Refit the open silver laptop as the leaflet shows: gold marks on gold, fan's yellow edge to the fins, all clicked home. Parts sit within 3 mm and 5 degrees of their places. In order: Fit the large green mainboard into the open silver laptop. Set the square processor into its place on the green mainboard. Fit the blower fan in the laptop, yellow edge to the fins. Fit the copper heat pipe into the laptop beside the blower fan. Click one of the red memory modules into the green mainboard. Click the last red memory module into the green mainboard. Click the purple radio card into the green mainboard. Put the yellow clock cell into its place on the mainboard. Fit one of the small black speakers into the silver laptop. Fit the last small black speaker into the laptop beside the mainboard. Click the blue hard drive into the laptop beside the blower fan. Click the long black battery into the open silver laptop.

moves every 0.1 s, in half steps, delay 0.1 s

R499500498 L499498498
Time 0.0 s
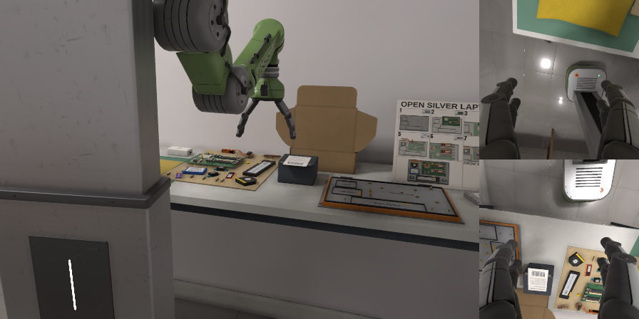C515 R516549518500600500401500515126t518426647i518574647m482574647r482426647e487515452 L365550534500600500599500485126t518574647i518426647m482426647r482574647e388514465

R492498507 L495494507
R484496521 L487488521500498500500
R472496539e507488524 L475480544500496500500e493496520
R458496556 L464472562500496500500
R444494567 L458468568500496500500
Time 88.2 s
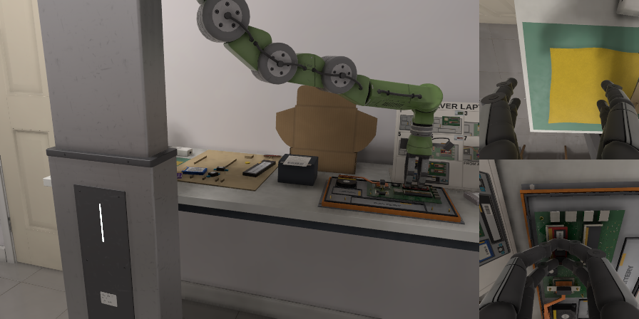C515 R631591534499600500470500405000t519494645i518504644m482512647r482491646e560510517 L377567624500600500596500471126t518574647i518426647m482426647r482574647e391533554

hold
hold
R506506500t500513494i500483491m500473487r500522488
R506500500t500506496i500491495m500481491r500514492e492512499
R506494500t500496500i500504500m500493497r500501498e492514499
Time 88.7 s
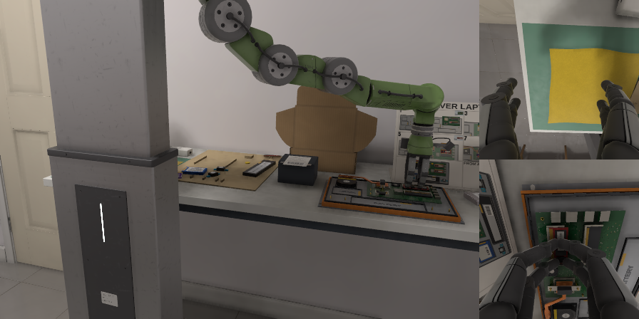C515 R631591534498600500470500405000t519494645i518504645m482513647r482493647e560511516 L378567625500600500596500471126t518574647i518426647m482426647r482574647e391533554

R506490500t500490501i500511502m500500499r500494500e493512498
R506488500i500511502m500501499r500492501e497508500
Rt500494501i500508502r500492502
Rt500499500 L496502498
hold
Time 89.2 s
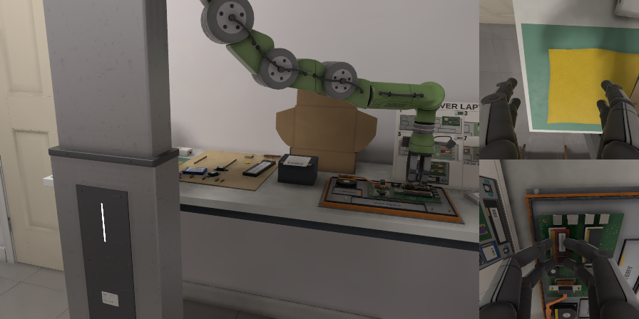C515 R632590535499600501470500405015t519484646i518515646m482514646r482487646e559513516 L378567625500600500596500471126t518574647i518426647m482426647r482574647e391533554

Rt500501500
Ri500499500
hold
Rt500501500
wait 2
R485484505
R472468514
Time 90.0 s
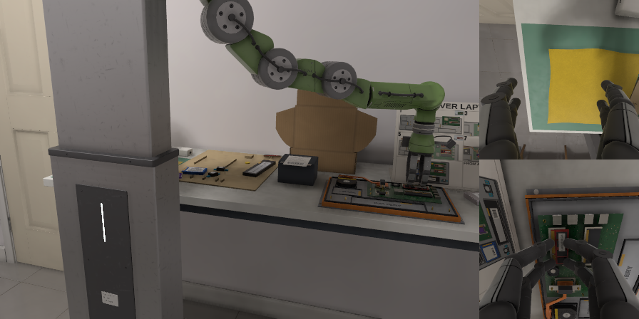C515 R632589535499600501470500405012t519486646i518514646m482514646r482486647e558513516 L378567625500600500596500471126t518574647i518426647m482426647r482574647e391533554

R444464530
R413466546500502500500
R389472559498514501500
R382472565498528501500
R380474566500544503500
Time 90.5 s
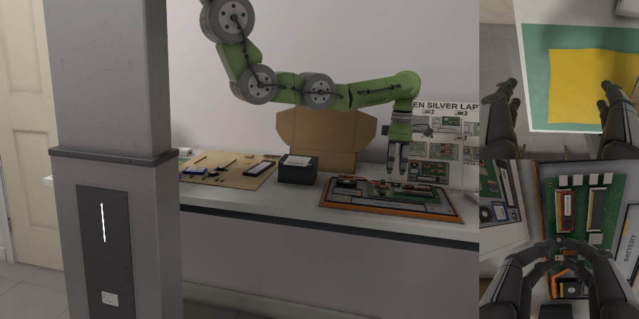C515 R616582544500600501466501406012t519486646i518514646m482514646r482486647e542521518 L378567625500600500596500471126t518574647i518426647m482426647r482574647e391533554

R379476565501558502500
R379478565500572503500
R379478562500580503500
R379478562500586503500
R376482562500592503500
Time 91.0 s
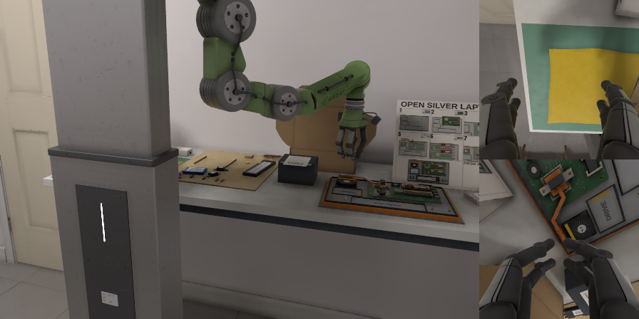C515 R585575561501600501422501437012t519486646i518514646m482514646r482486647e521529520 L378567625500600500596500471126t518574647i518426647m482426647r482574647e391533554

R375484560500596503500e443510504
R377484556500596503500e446498502
R378484555501596502500
R380488554501596502500
R380492556500596503500
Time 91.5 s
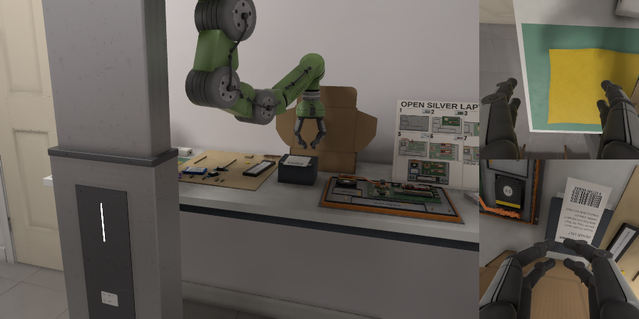C515 R553570577502600500401502516012t519486646i518514646m482514646r482486647e506532521 L378567625500600500596500471126t518574647i518426647m482426647r482574647e391533554

R382492562500596503500
R387496574500596503500
R397502586501592502500
R417512603501586502500
R440520618501580502500
